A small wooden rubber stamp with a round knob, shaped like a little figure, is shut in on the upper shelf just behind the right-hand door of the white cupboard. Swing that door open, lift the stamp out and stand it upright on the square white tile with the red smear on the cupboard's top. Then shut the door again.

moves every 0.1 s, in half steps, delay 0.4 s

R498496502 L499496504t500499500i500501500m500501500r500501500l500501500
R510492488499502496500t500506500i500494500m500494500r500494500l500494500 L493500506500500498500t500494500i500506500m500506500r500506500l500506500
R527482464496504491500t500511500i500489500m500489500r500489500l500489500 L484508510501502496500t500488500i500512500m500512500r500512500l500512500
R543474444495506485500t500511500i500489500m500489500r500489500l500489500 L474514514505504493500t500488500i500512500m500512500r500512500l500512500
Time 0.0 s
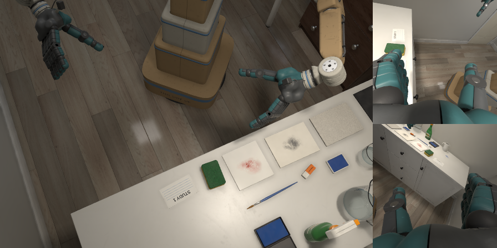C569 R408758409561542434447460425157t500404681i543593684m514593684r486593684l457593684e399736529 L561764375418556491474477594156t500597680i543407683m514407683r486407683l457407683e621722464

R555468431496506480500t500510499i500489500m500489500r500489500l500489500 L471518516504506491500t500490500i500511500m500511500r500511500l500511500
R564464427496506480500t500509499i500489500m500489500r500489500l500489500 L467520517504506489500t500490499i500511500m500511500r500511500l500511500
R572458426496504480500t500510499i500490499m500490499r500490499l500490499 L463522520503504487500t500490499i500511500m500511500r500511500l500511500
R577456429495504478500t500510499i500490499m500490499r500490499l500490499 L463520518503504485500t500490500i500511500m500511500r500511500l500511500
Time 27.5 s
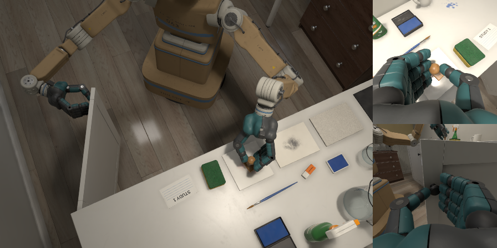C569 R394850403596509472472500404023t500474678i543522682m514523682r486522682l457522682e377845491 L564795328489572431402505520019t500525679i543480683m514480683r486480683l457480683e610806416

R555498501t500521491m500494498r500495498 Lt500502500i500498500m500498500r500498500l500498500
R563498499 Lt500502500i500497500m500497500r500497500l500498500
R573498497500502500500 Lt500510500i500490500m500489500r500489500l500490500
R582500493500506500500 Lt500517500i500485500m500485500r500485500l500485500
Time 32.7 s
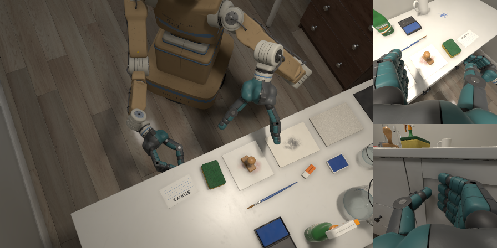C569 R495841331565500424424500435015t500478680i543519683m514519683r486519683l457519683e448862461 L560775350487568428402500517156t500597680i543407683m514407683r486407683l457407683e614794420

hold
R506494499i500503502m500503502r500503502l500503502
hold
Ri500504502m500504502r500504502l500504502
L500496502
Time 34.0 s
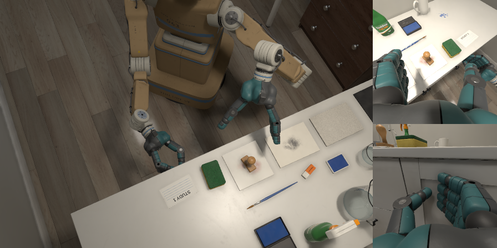C569 R496841329562500422422500438014t500478680i543517683m514517683r486517683l457517683e450861461 L560775350487568428402500518156t500597680i543407683m514407683r486407683l457407683e614794420

R449490558512502510500t500481500i500516499m500515499r500515499l500515499
R444486565514502509500t500480500i500514499m500514499r500514499l500514499
R443488567515500511500t500480500i500515500m500515500r500515500l500515500 L501496504
R444488563515500511500t500479500i500516500m500516500r500516500l500516500
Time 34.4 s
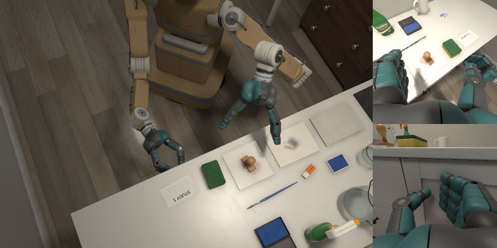C569 R494840331562503421421500438026t500475680i543527685m514527685r486527685l457527685e450863462 L560776350487568428402500517156t500596680i543407683m514407683r486407683l457407683e614794420

R449490558512500510500t500479500i500517500m500517500r500517500l500517500
R462490545510500508500t500479500i500518500m500518500r500518500l500518500
R474494532508500507500t500479499i500518499m500518499r500518499l500518499
R485494517t500479499i500517499m500517499r500517499l500517499
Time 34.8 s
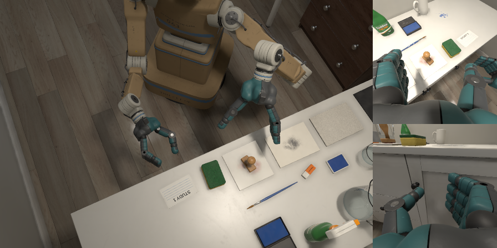C569 R482839344559516421420500440065t500455681i543546684m514546684r486546684l457546684e444869468 L560775350487568428402500518156t500597680i543407683m514407683r486407683l457407683e614794420

Rt500483500i500513500m500513500r500513500l500513500
Rt500479499i500517500m500517500r500517500l500517500
Rt500482500i500516500m500516500r500516500l500516500
hold
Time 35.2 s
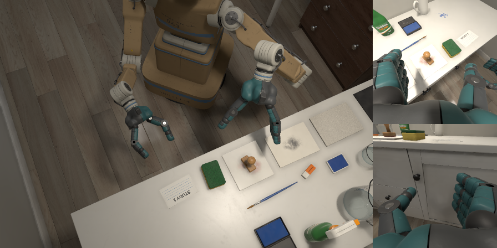C569 R474838354557525422419500441109t500432681i543567684m514567684r486567684l457567684e437871471 L560775350487568428402500518156t500597680i543407683m514407683r486407683l457407683e614794420

Ri500505500m500505500r500505500l500505500
R499496504i500502500m500502500r500502500l500502500
R499494504
hold
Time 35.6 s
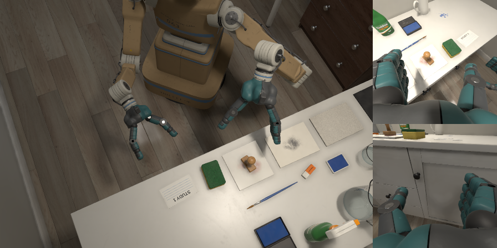C569 R473837354557526422419500441153t500409681i543588684m514588684r486588684l457588684e436870471 L560775350487568428402500518156t500597680i543407683m514407683r486407683l457407683e614794420

hold
hold
hold
hold
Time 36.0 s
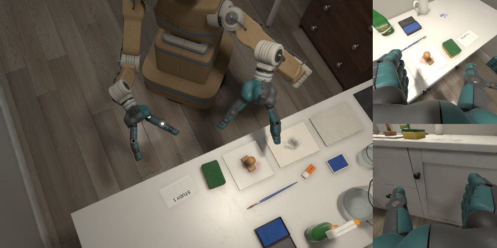C569 R473837354557526422419500441157t500403680i543593683m514593683r486593683l457593683e436871471 L560775350487568428402500518156t500597680i543407683m514407683r486407683l457407683e614794420

hold
hold
hold
hold
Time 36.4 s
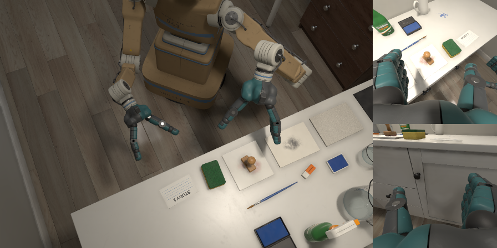C569 R473837354557526422419500441157t500403680i543594683m514594683r486594683l457594683e436870471 L560775350487568428402500518156t500596680i543407683m514407683r486407683l457407683e614794420

hold
hold
hold
hold
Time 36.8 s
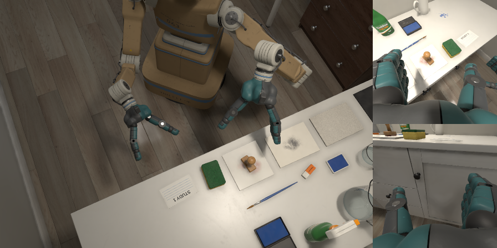C569 R473837354557526422419500441157t500403680i543594683m514594683r486594683l457594683e436870471 L560775350487568428402500518156t500596680i543407683m514407683r486407683l457407683e614794420

done
